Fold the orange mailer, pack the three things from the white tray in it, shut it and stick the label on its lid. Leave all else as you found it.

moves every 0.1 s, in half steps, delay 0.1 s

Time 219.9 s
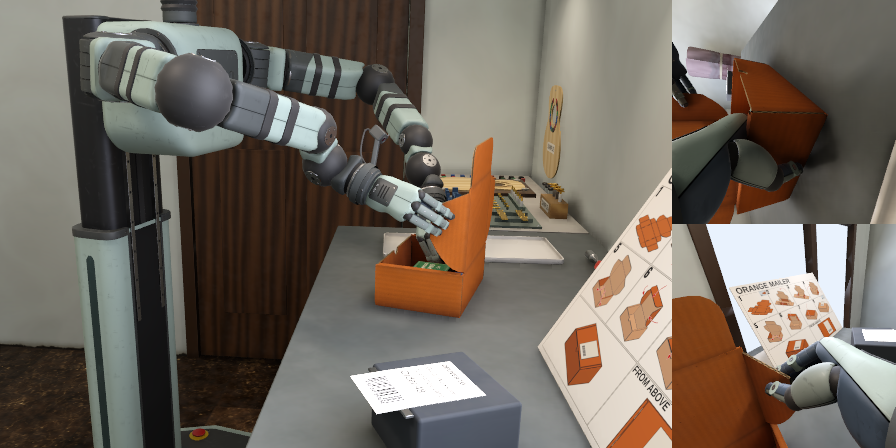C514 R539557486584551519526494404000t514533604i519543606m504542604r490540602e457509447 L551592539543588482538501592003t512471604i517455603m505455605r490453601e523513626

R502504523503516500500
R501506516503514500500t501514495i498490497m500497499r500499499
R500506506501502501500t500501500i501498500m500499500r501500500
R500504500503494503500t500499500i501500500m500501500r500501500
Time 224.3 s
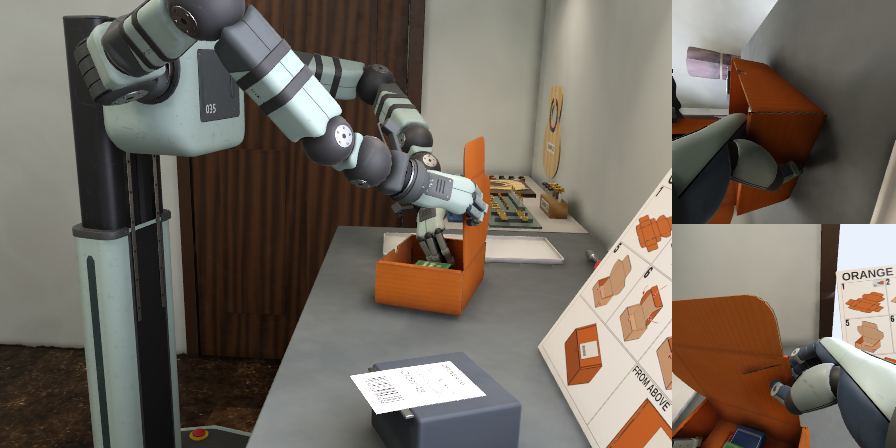C514 R548555494538556574590497456001t513537600i517549602m503551603r489554602e460483453 L551592539543588482538501593003t512471604i517455603m505455604r490454601e523513626

R510504504497502500500t502519491i500485495r500497500
R508506506497498500500t502520490i499483494m501493498r500496500 L499530504503500503500
R507508507496494499500t502522488i498482492m501492497r500496500
R507508507496490499500i499481491m501491496r501494498
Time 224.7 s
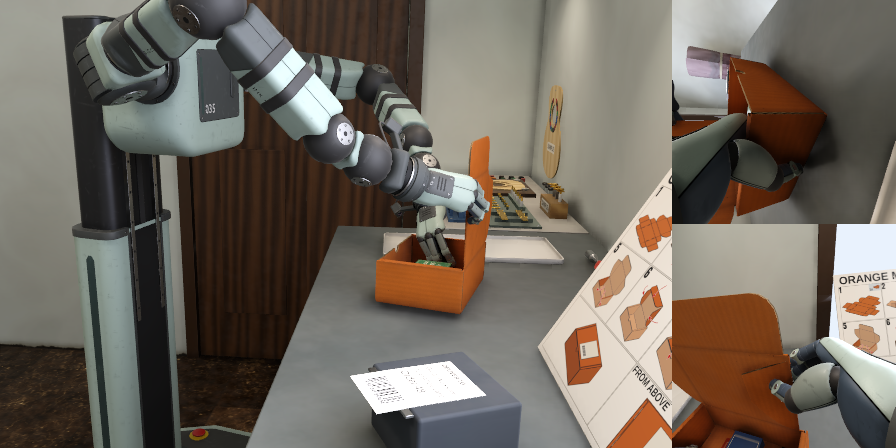C514 R549555494540557572589494454000t513537601i516549604m503550603r489551603e461483454 L551592539543588482538501593003t512471604i517456603m505455604r490454601e523513626

R507510510496488499500t502522488r501494498
R506510509
hold
hold
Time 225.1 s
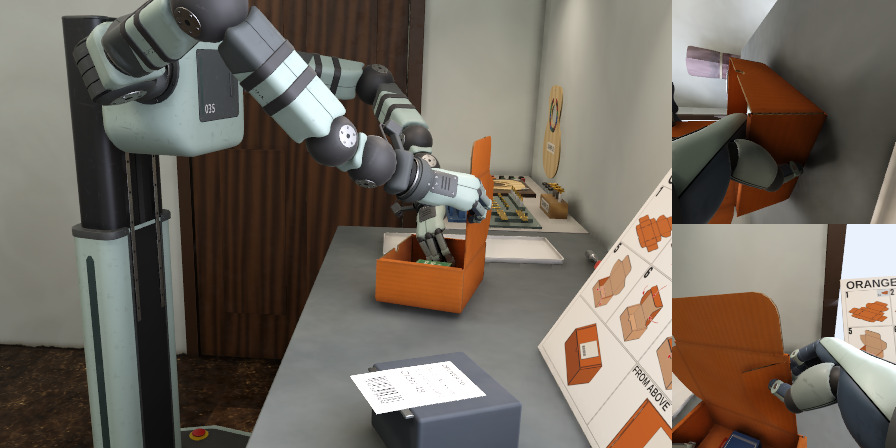C514 R550555494538557573591492459000t514537601i517548604m504549603r490548602e461483454 L551592539543588482538501593003t512471604i517456603m505455604r490454601e523513626

hold
Rt500523488 L503502500500500500500
hold
hold
hold
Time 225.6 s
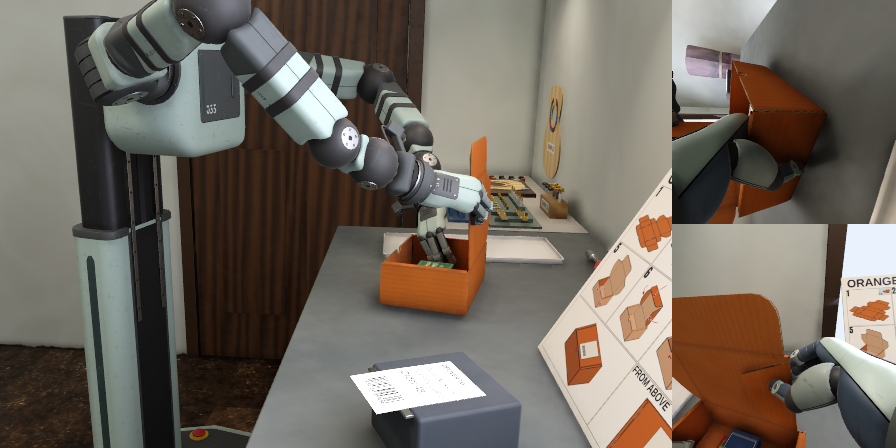C514 R551555494538558573591492459000t513536602i517548604m504549603r490549603e461483454 L552591539543588482537500593003t513471604i517455604m505455605r490454601e523512627

L497506500
Rt501523487i500482492m500491495r500494497 L499498501500500500500
hold
R498504507
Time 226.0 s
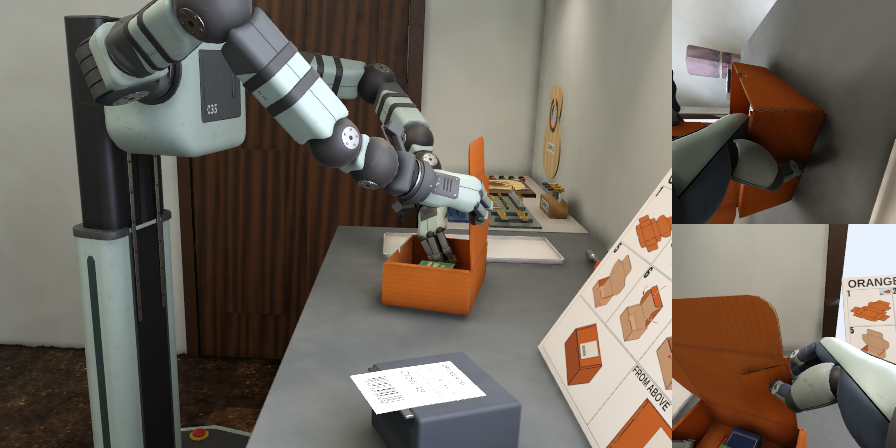C514 R550555494537558573591492460000t513536602i517548604m504549603r490550603e461483454 L552591540543588483537500593003t513471604i517455604m506455605r490454601e523512627

hold
L499498501500500500500
Rt501522488
hold
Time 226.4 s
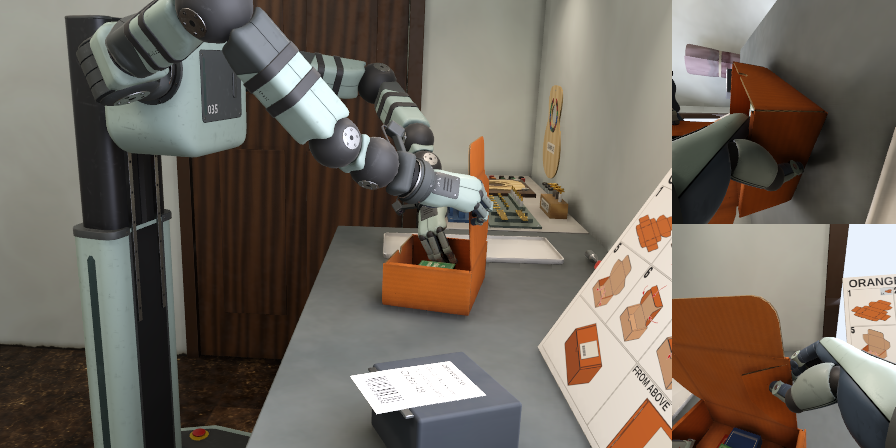C514 R550555494537558573591492460000t512536602i515548604m504549603r489549602e461483454 L552591540543589483537500593003t513471604i517455604m506455605r490454601e523512627

hold
R499508504 Lt502471486i499514493
R499510504 L497496500t501486495i500506497m499504498r500501500
L496482499501500504500t499500500i499500500m500499500r500499500
R497506506 L492462497503500509500t499500500i496499500
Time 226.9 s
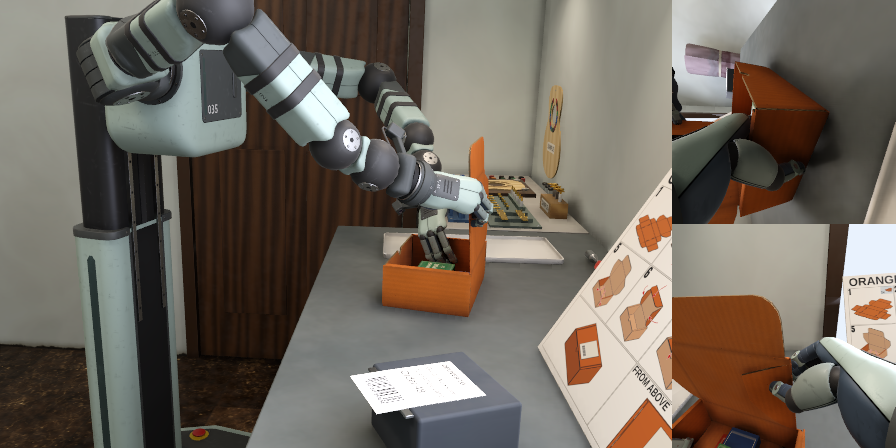C514 R551556494537557573591492460000t512536602i515548604m504549603r489549602e462484454 L552591540543589484537500593004t514472604i520455604m505455605r490454601e523512628

Rm500490495 L494426497504498516500t499500500i498499500r500498500
L494402506507494524500t499497499i499500500r500499500
Rt500521489 L498410518507480533500t499497499i499499500m500499500r500499500
L505426531504468538500t500501499i500495500m501495500r500496500e494472523
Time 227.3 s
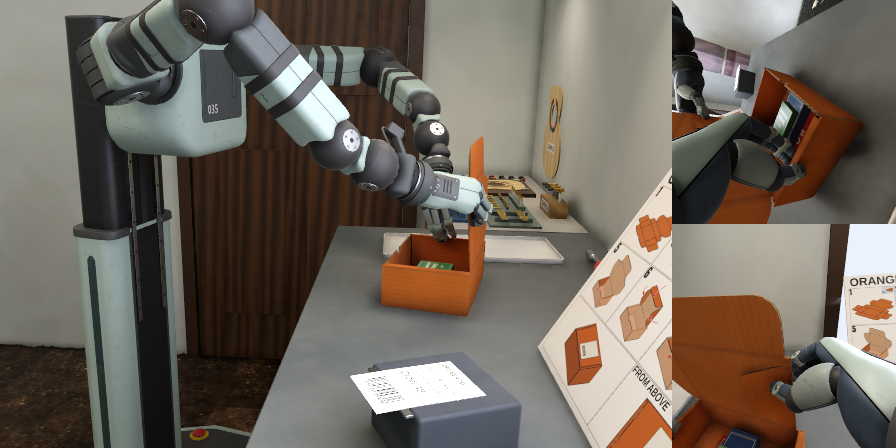C514 R550556495537557573591492460000t512536602i515548604m502549603r489549602e462484454 L551575541530595488533501594007t513474605i517454604m506454605r490453601e523503628

L508448540501462538500t500506500i500490501m500490500r500491501
L509460541501458535500t500510500i501486501m500488500r500488501
L512464541501458535500t500510500i500487501m499490500r500488501
L512468538498458535500m498491500
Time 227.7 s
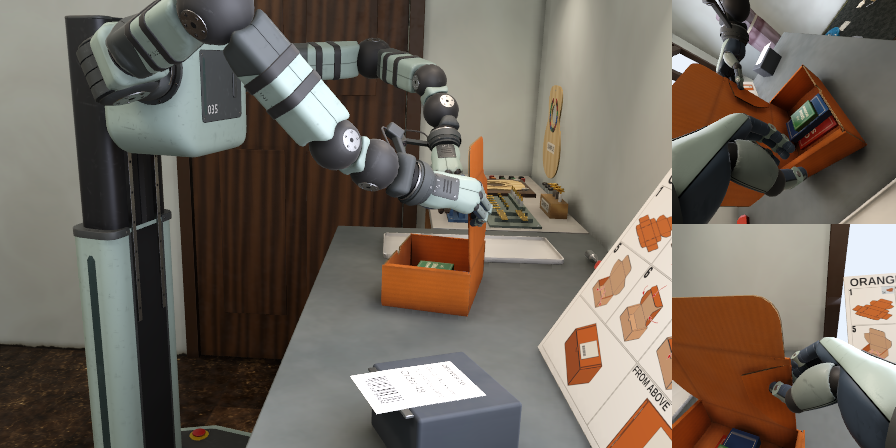C514 R550556495537557573591492460000t512536602i515547604m502548603r489549602e462484454 L552564550505600494502506600024t513480604i517443605m506444605r490443602e521498634

Ri501483492m502490494 L515472536495458535500
L519472529492458532500i500499500r500498500
L524472522488458534500
Rt499522489i498486494r501494497 L527474513484460532500
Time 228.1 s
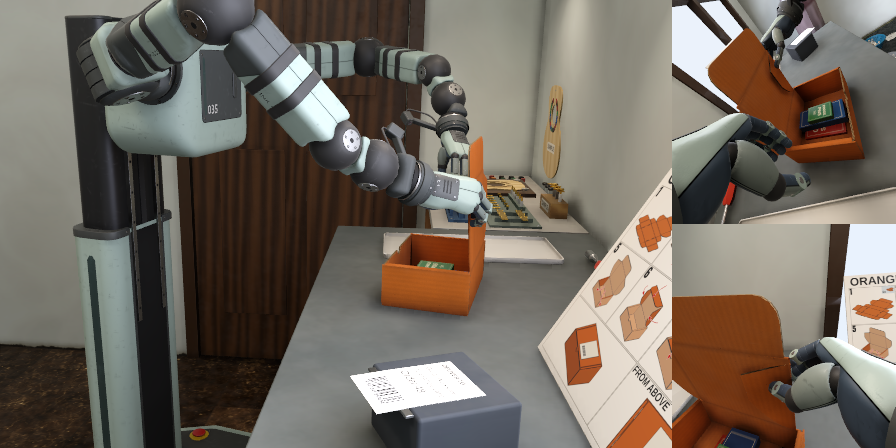C514 R550556495537557573591492460000t512536602i519547604m504548603r489549602e462484454 L555558557481597487469507595035t513485604i517437605m504437605r490437602e519497640

L531478503478462529500
L535480496474460528500
Ri500484492m500489493 L538482491471462528500
L540482487470462524500e500540506
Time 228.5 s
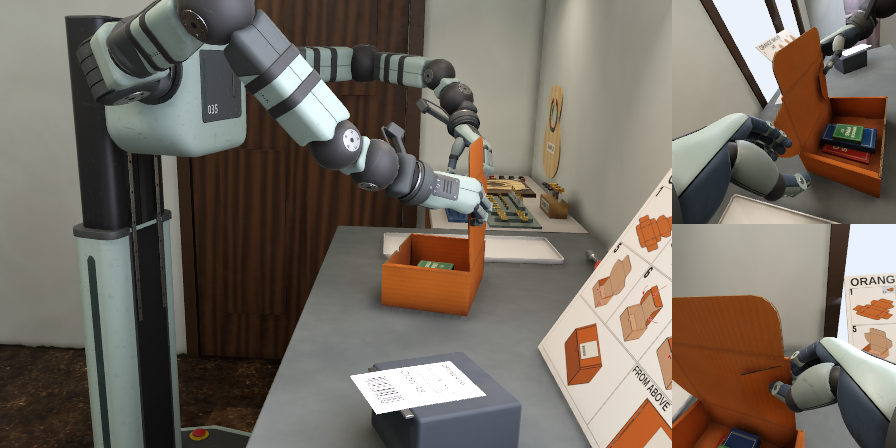C514 R550556495537557573591492460000t512536602i516548604m504548603r489549602e462484454 L562552556467587463440512579035t513485604i517437605m504436605r490437602e517501644

L541482482468462522500
Ri498487494 L540484481467462523500
L540482481467462523500
L536484482470464521500
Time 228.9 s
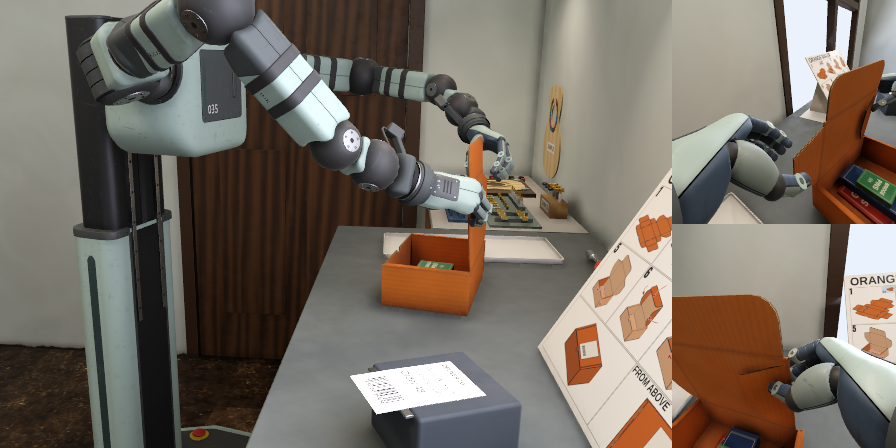C514 R550556495537557573591492460000t512535602i520547604m503548603r489548602e462484454 L571548551468568434418515556035t513485604i517437605m504436605r490437602e516509645

L520490489481478512500
hold
L499498499
L499500499500500500500
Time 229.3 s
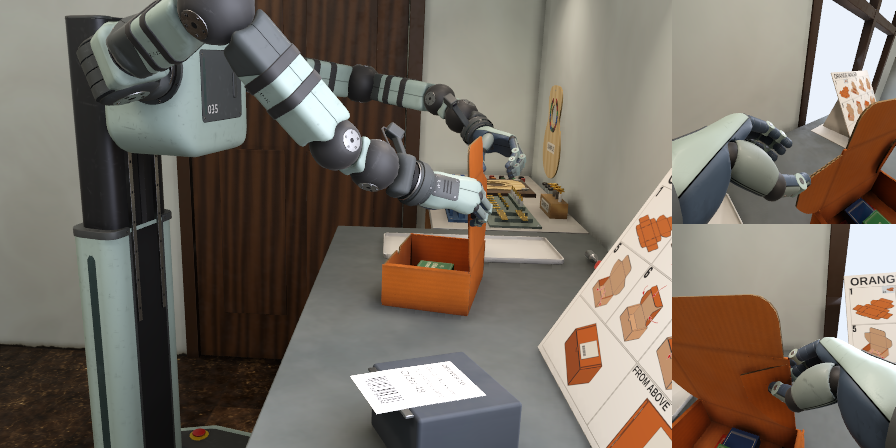C514 R550556495537557573591492460000t512535602i519547604m503548603r489549602e462484454 L575546549472557423411514543035t513485604i517437605m504436605r490437602e515513645

hold
L497502500t500498500i500501500m500501500r500502500
L489512494499496499500t500499500i501500500m499500500r500503500
L480524488499492496500t500494500i500503500m500501500r500505500
L478530485499492496500t500499500i500501500r500501500
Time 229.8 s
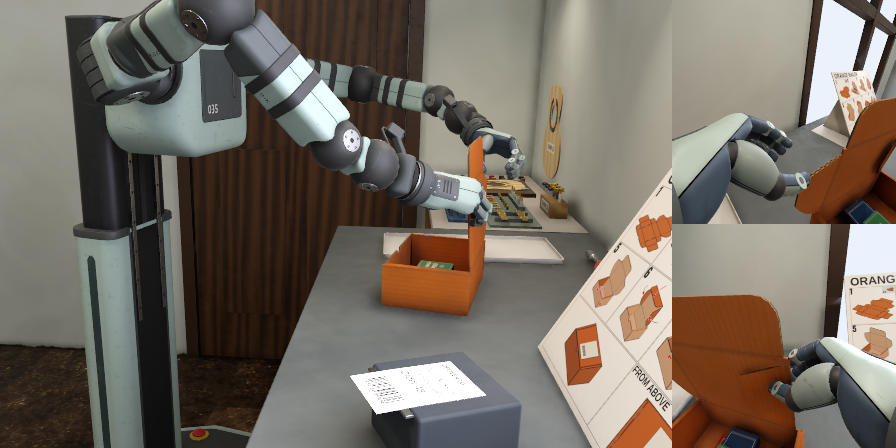C514 R550556495537557573591492460000t512535602i519547604m503548603r489549602e462484454 L574548548474557422410515541034t513484604i518438605m503437605r490439602e515514646

L479530484499492496500t500497500i500504500m500504500r500503500
L479530484497490497500t499497500i500504500m500504500r500505500
L478528485497490497500i500504500m500504500
Rm501489492 L486516491t500497500i500504500m500504500
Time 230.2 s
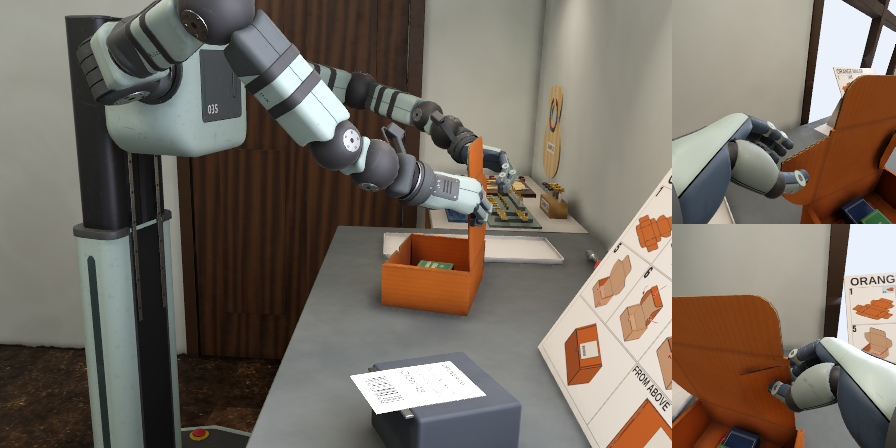C514 R550556495537557573591492460000t512535602i519547604m503548603r489549602e462484454 L571554544480557420408517535028t513481604i518441605m503440605r490442602e514517646

Lt500497500i500503500m500504500
L499500501499500499500i500501500m500501500
L499500501t501491498i500504499m500502499r500503500
Lt500499500i500502500m500502500
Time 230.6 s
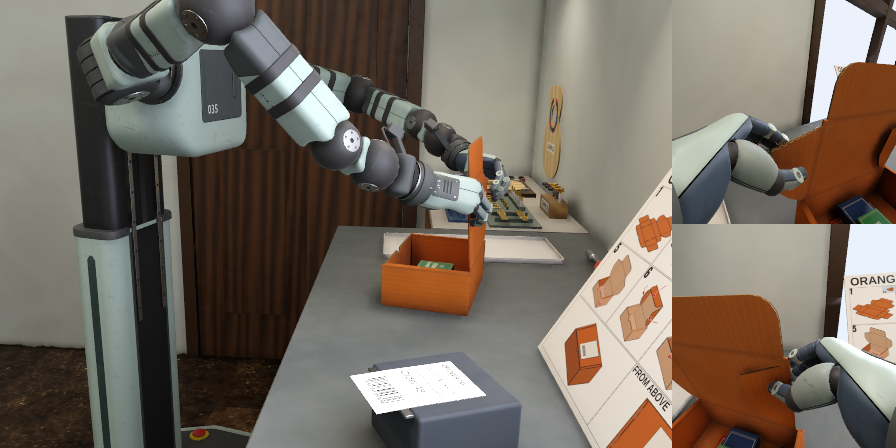C514 R550556495537557573591492460000t512535602i519547604m504548602r489548602e462484454 L569556543483556419407519533020t513477604i518445605m504444605r490445602e513519646

Lt500497500i500504500m500504500r500505500
Lm500503501r500505500
Lt500498501i500504501m500504501r500505500
Lt500497500i500504500m500504500r500505500
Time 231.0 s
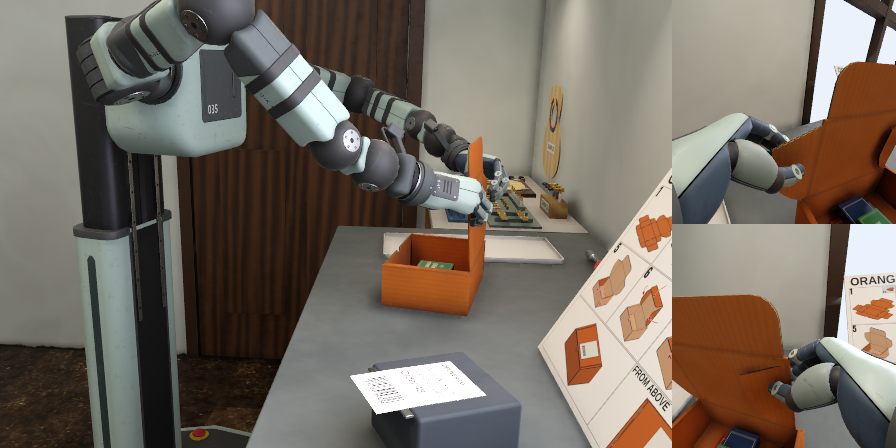C514 R550556495537557573591492460000t512535602i519547604m504548602r489548602e462484454 L569556543483556419407519533013t513473604i518448605m504447605r490450602e513519646

Lt500497500i500505500m500505500r500505500
Lt500496500i500506500m500506500r500505500
Lt500496500i500505500m500505500
Li500506500m500505500
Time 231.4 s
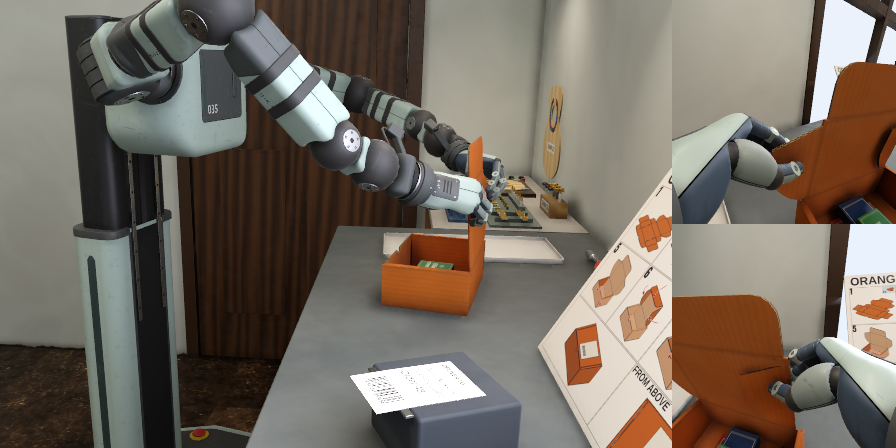C514 R550556495537557573591492460000t512535602i519547604m504548602r489548602e462484454 L569556543483556419407519533005t513470604i518453606m504452605r490456603e513519646

Lt500496500i500501499m500504499
Lt500496498i500505498m500501499r500503500e506492494
Lt501488495i499509496m500502498r500504500e510478493
Lt502481492i499513495m500504498r500503498e511472492
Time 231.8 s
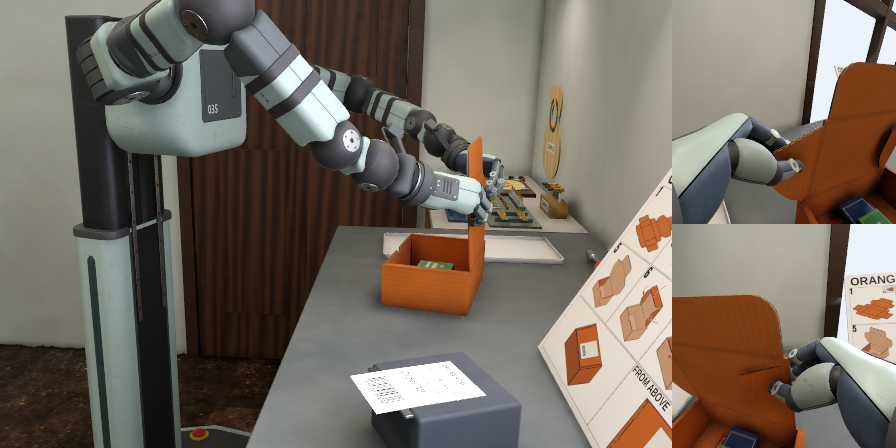C514 R550556495537557573591492460000t512535602i519547604m504548602r489549602e462484454 L569556543483556419407519533000t513468605i518455606m503456605r490458603e514518646

Lt502480491i499513494m500505497r500504498e513470487
Rm501488492r501494497 Lr501504498e513466487
Lr501503498e513470485
Lm501503499r501503498e512468486
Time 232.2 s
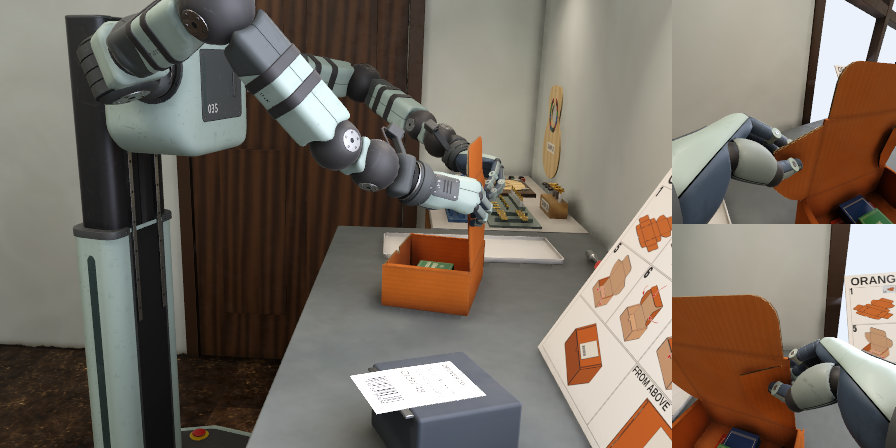C514 R550556495537557573591492460000t512535603i519547604m505548602r489548602e462484454 L569557544483556419407519533000t514467604i521457605m503457604r489459602e516511645

L497496497i495512495e512470483
Le513468479
Re504504501 Le513466476
Re506506503 Li494513494e512468475
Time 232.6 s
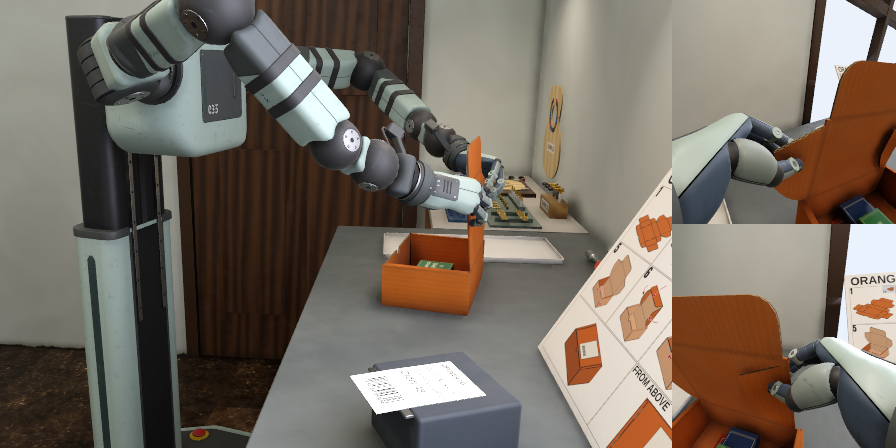C514 R550556495537558573591492460000t513535603i519547604m508547602r490548601e462484454 L570557544483556419407519532000t514468604i523457605m504458604r490459602e518504642

Le510468473
L493498498497486500500e507480482
L490500501496470501500i501511495
L489500503494464503500
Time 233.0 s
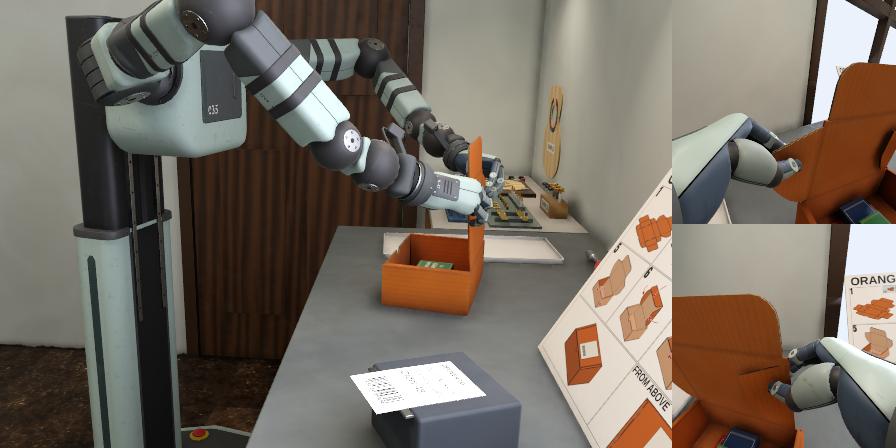C514 R551556495537557573591492460000t513535603i519547604m508547602r490548601e462484454 L569556543486555418406519528000t513467604i514457605m504457604r490459602e520498638

L489502503494462503500
L487502501494462503500
Rt500523488m497488492r501494497 L486502500494462503500
L484502498494464503500
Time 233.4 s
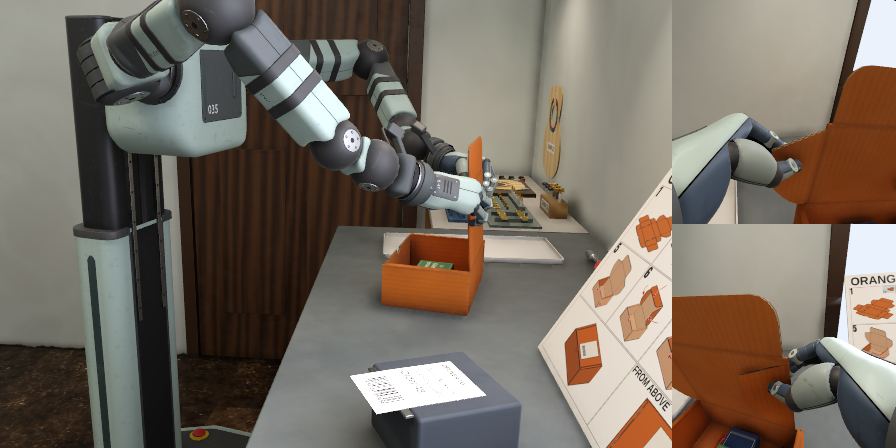C514 R551556495537558573591492460000t513535603i519547604m508547602r490548601e462484454 L568556544509551415402518500000t512467604i515457605m504457605r489457603e519499639

L484502498493464501500
Rm503490494 L482502495493462501500
L477502494493462504500r501507497
L473502490493462504500
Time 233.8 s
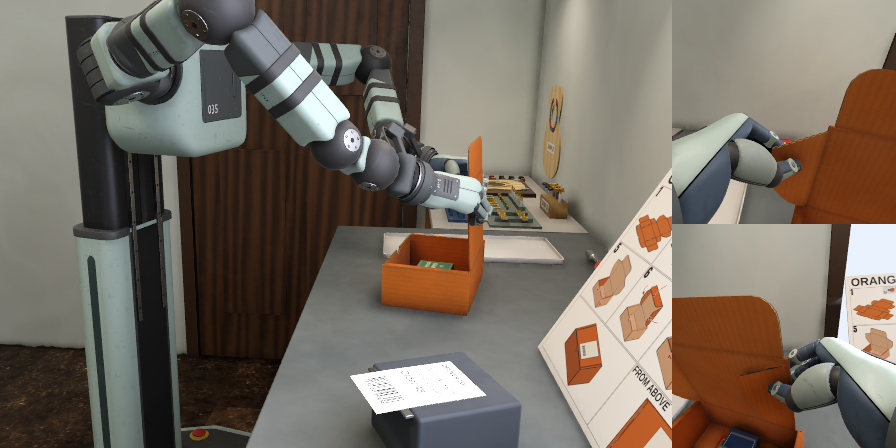C514 R551556495537557573591492460000t512535603i519547604m503548602r490548601e462484454 L565556544535547419406516469000t512467604i515457605m504456605r489456603e522504632

L469502485493464501500
Rm500489493r501495498 L464502477493464501500
L462502470494466503500t502485494i502510496m500503498r501505498
L468502475496484504500t500494498i501504499m500501500r501500500
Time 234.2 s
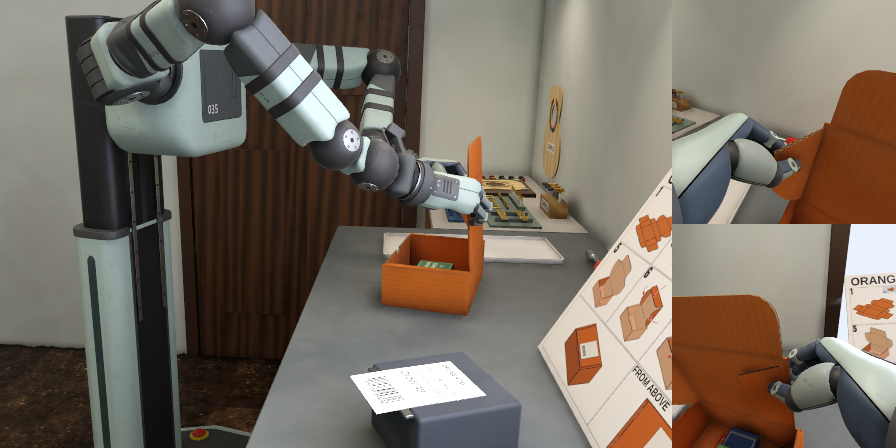C514 R550556495537558573591492460000t513535603i519547604m504548602r490548601e462484454 L561557542553544428417512446000t512467604i514456605m504457605r489459602e525505620

L476500487500508503500t499500500i500501500m500499501r499497501
L480498494503520503500t498501500i499501499m500499500r499496501
L482498495504524504500t499500500i500504499m500501499
L483500494504524504500i500505498
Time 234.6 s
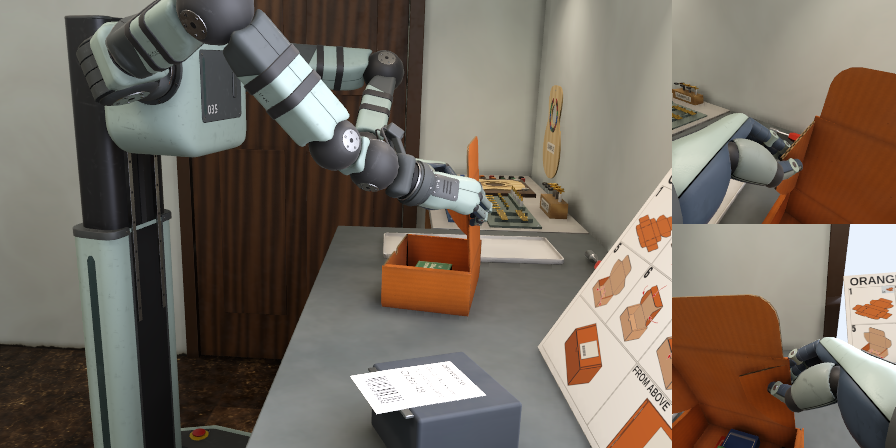C514 R550556495537558573591492460000t513535603i519547604m504548602r491549601e462484454 L556557539554545429417510444003t513468604i514451607m504453606r489458602e526505617

L482500493504524504500t499500499i500505498m500502498r500498500
L482500493504524504500t499503499i500503497m501500498r500495500
L482500490503522503500t499500499i501505497m500502498r500496500
L482500481503526503500t499502499i501502497m501500498r500494500
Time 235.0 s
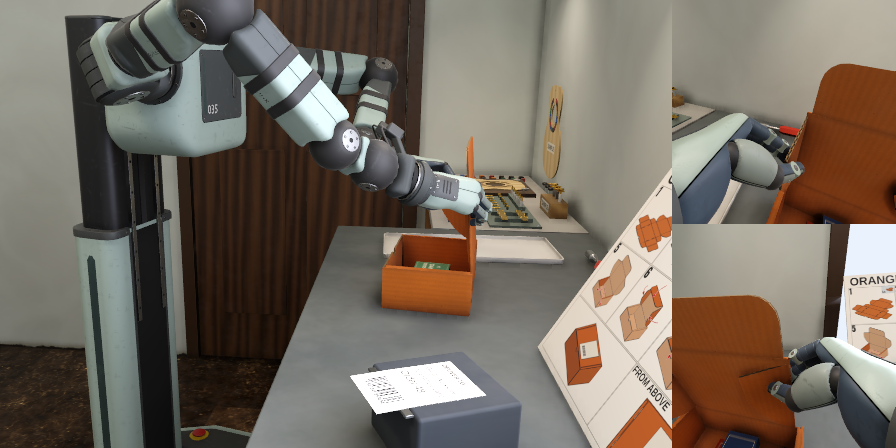C514 R550556495537558573591492460000t512535603i519546604m504548602r491549602e462484454 L553557539541550424410509458011t513472604i513447607m504449606r489455602e523510627

L481498474504532501500t499506500i502500497m500496498r501492500
L483500477501524501500t498510500i503499497m500492498r501492500
Lt498512499i505499497m500490499r501491500
L496500493500506500500t500509500i504496498m500492501r500490500
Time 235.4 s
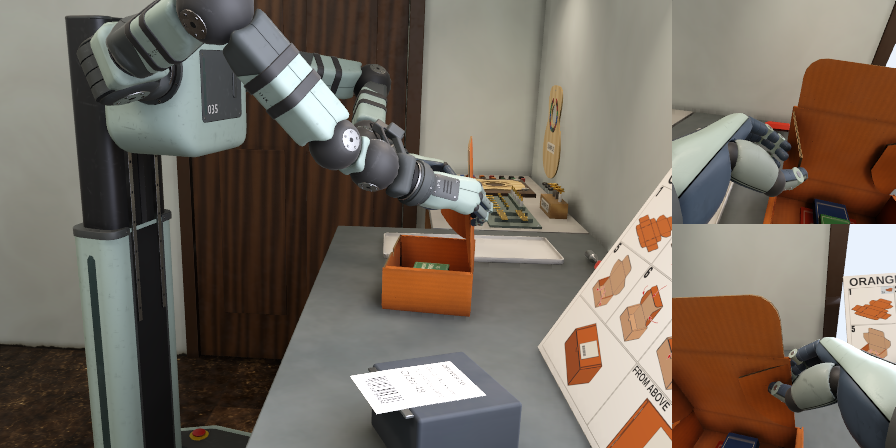C514 R550556494537558573591492460000t512535603i519547604m504548602r491550602e462484454 L550557536527552419404508473026t512481604i515441604m504443604r490446602e521513634

Lt501503500i504495499r500492500
Lt501498500i503496500
R496506504500500500500 L497500500i503498501
R487508504497500491500 L480504500500498500500t500498500i502499502r500499500
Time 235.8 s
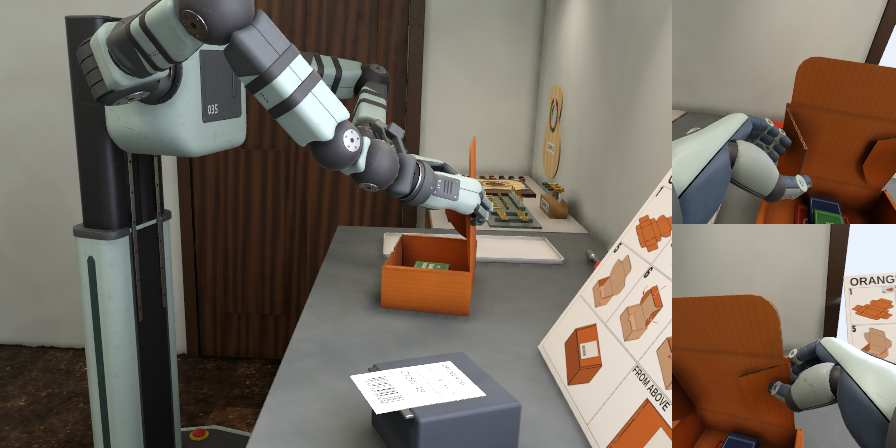C514 R550556495537558573591492460000t512535603i519547604m504548602r491549602e462484454 L549557535526552419404508475037t512486604i519437602m504437605r490437602e521512634

R477510508492500483500 L460510502500496500500i501499502
R470512509489500477500 L452514505501496499500t500502501i501498502m500498500r500498500e524472433
R466516511488500470500 L455520508501502499500i500499501r500498500
R462518512486502466500 L463526511501510499500t500503500i500499501m500497500r500497500
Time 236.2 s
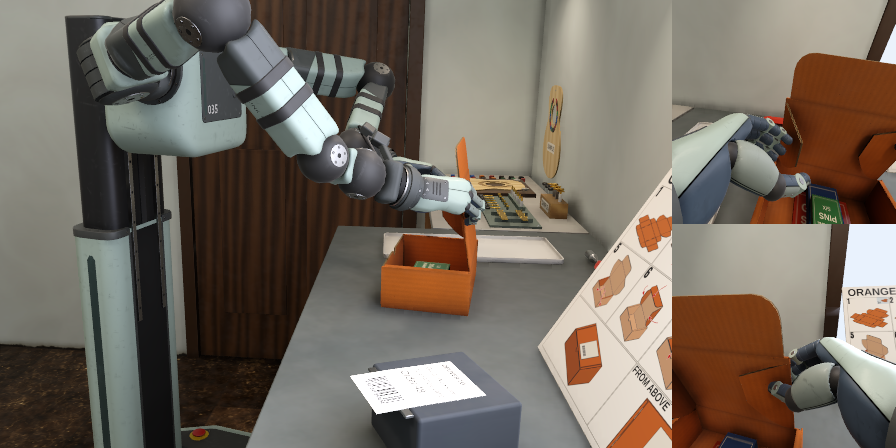C514 R546557496545556570589476461000t513535603i519547604m504548602r491549602e460489451 L542559536528552420404509472038t513486604i520433605m504436605r490436602e525507622

R460522511485502464500 L469530514501514499500t500502500i499499501m500497500r500497500
R462526512485502464500t501522489m500488493r500493496 L471532514501516499500t500502500
R463528511485504464500 L476532512501516499500i499499500
R466530511486504466500e494592500 L484526518504518499500t500499500i498502500m500501500r500501500
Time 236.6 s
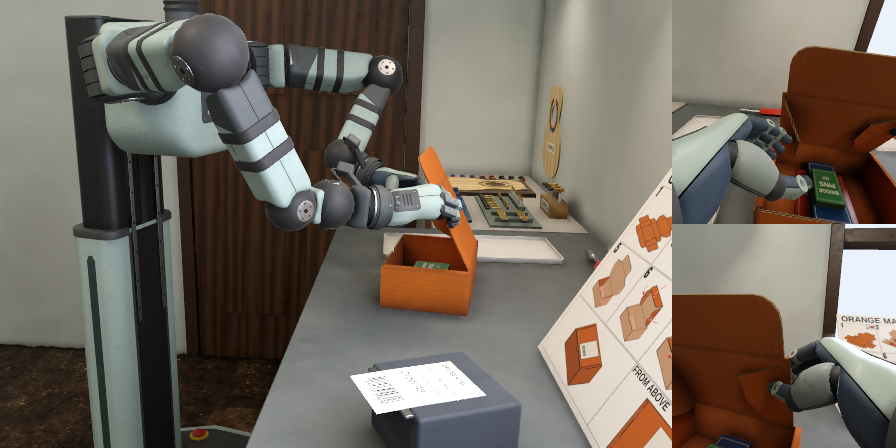C514 R540560498559549564580453463000t513535603i519547604m505548602r491550602e460500450 L536565538521553418402509481043t512488605i519432606m504433605r490433602e525508618

R470528509486502471500e484586498 L495512541507526499500t500496499i498502499
R476526507486502477500i498488495m497487492r500494497e484570501 L502494565511536497500t500494499i499503499
R484520504490500487500e489542500 L510468574521536496500t500498500i500500499m500499500r500499500e460388603
R490512501e490520498 L517444570528532495500t500502500m500499500r500499500e436380609
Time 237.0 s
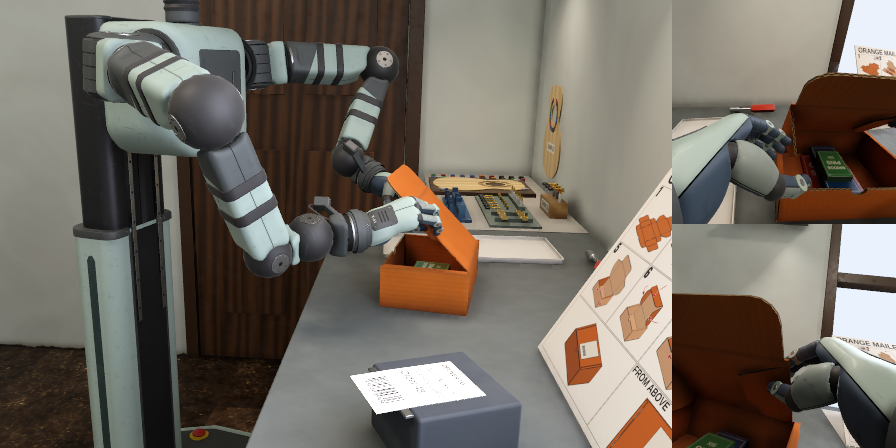C514 R535564499570541559567433468000t513535603i519546604m507548602r490550601e458516450 L535568546506557418401512501039t513485604i517434605m504434605r490434602e523500628

R496508499497500500500m500488493e496508499 L518430550530528499500t500508500i500495500m500495500r500495500e428384584
Re497506500 L518422530531524503500t500511500i500492500m500492500r500492500e431392544
L518414510532522510500t500513500i500490500m500490500r500490500e442390506
L516408490531520523500t500512500i500489500m500489500r500489500e454388464
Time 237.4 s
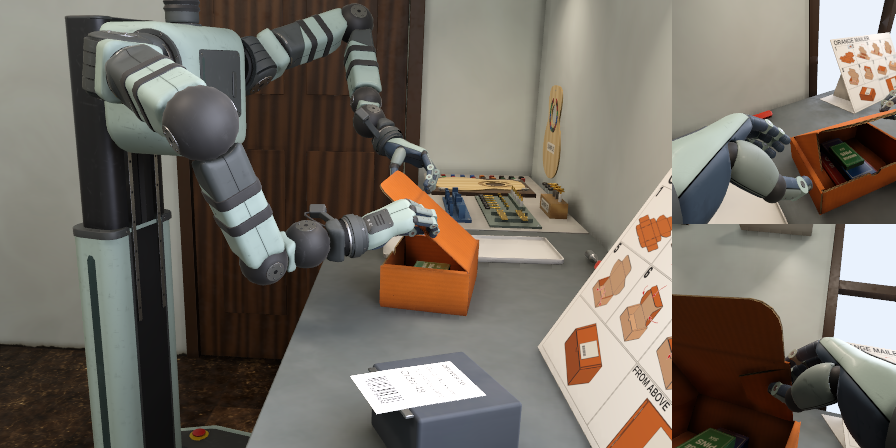C514 R534565500570541559566431470000t512535603i519546604m503548602r490550601e457519449 L538554558490573432404509525048t512490604i517430605m504430605r490429602e509476647

L512422483526514527500t500509500e468412450
L504460490515506516500e484456469
L499490496m500498500
Rt503525487i498488495m502487493
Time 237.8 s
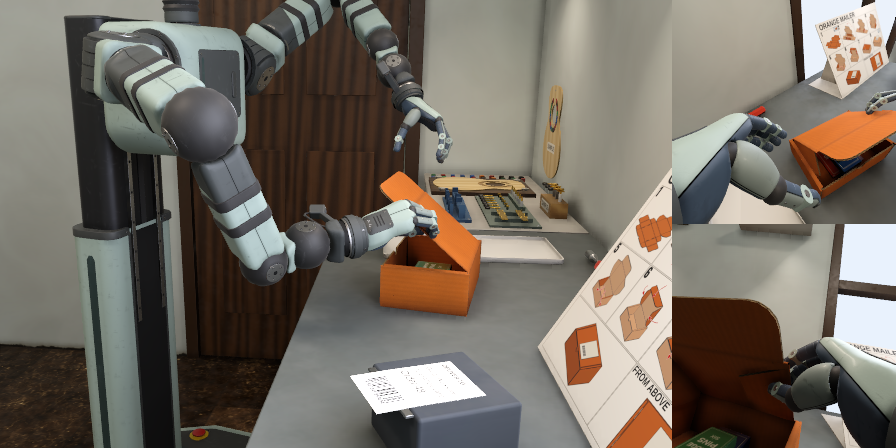C514 R534565499570541559566431470000t512534603i519546604m502548602r490550601e457519449 L540540557472581448407490535071t512503604i518419605m504419605r490419602e501458641

L499500501
hold
hold
L499500499
hold
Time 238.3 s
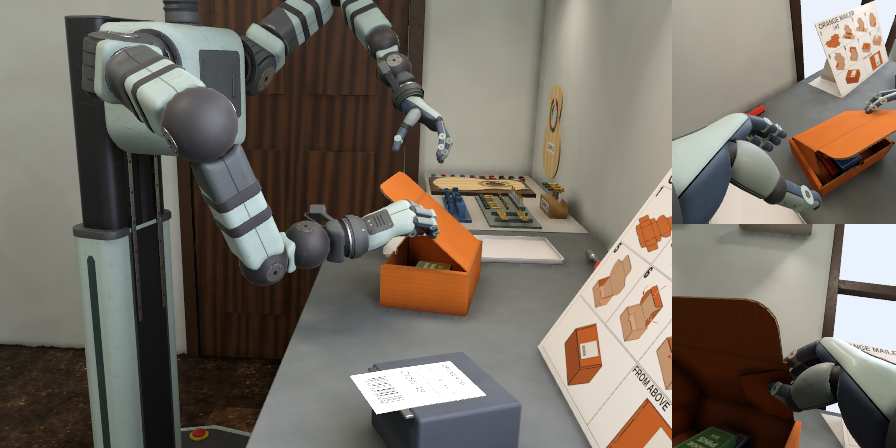C514 R534565499570541559566431470000t512534603i520546604m504548602r490550601e457519449 L540540557472581448407490535072t512503604i518419605m504418605r490418602e501458640

L499500499
hold
hold
L504500455503502506500
L509500411504502510500
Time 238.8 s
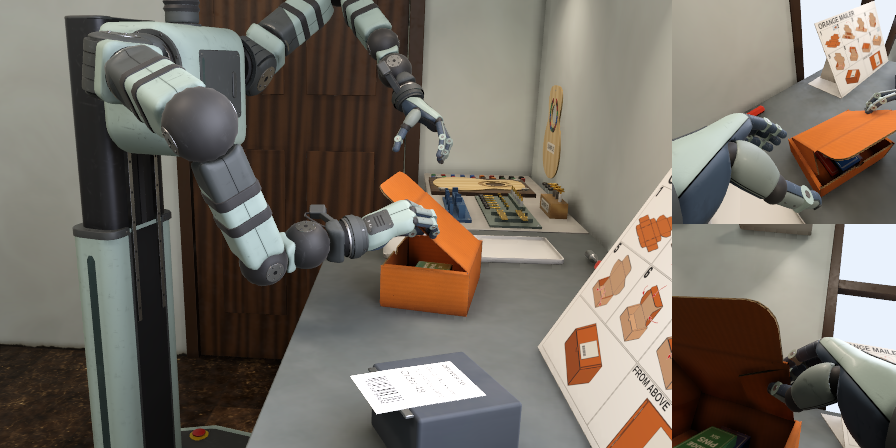C514 R534565499570541558566431470000t512534603i520546604m504548602r490550601e457519449 L540540555471580448407489535072t512503604i518419605m504418605r490418602e501458640

L510502390505502511500
L509504391505502511500
Ri497487494m500487492 L502508393505502511500
L496514398504502507500
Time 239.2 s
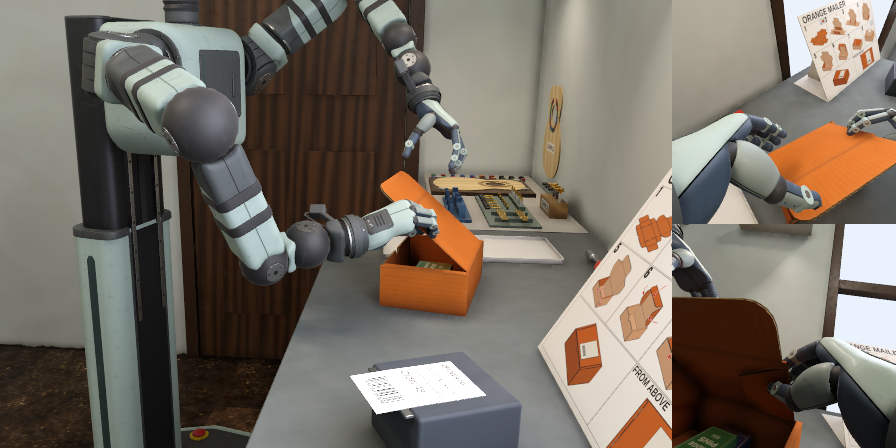C514 R534565500570541559566431470000t513534603i520546604m504548602r490550601e457519449 L542541532463580452409479536072t512503604i518419605m504418605r490418602e509456618

L483526405501502504500
Rt502526487m497486492 L472538422
L467540457
L469536491
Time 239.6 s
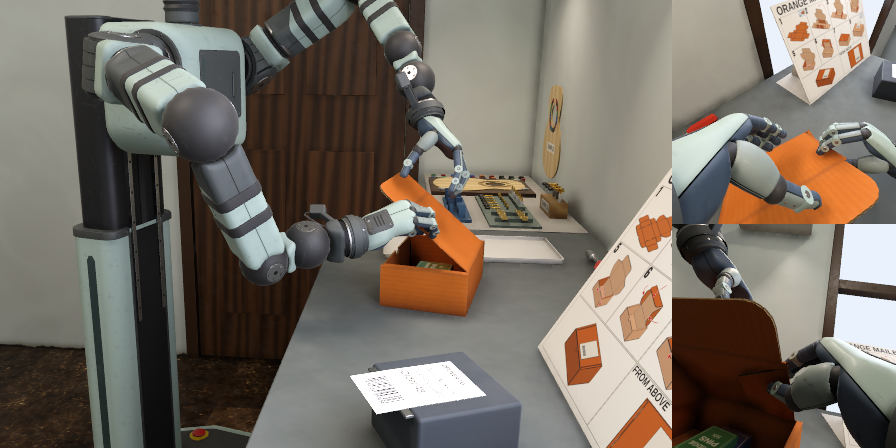C514 R534565499570541559566431470000t513534603i517546604m505547602r490549601e457519449 L538547513460579454410475537072t512503604i518419605m504418605r490418602e512461598

L473530507499500496500
Rt504527485m501487492r501496498 L479526510497500494500
L481524507495500489500
L484522507493500481500
